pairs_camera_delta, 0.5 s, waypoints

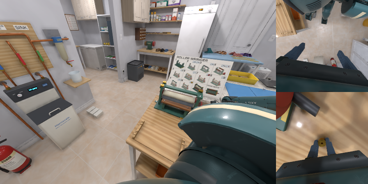R 499 225 610, 0 83 56, 96 -16 23, 24. L -241 72 67, 0 82 57, -78 35 -51, 110. Base. Head -39 34. Camera 544, 0 -82 -57

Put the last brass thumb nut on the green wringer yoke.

R: position x=+0 y=-76 z=-52 grip=-10 | base forward=+0 left=+0 turn_left=+0.0
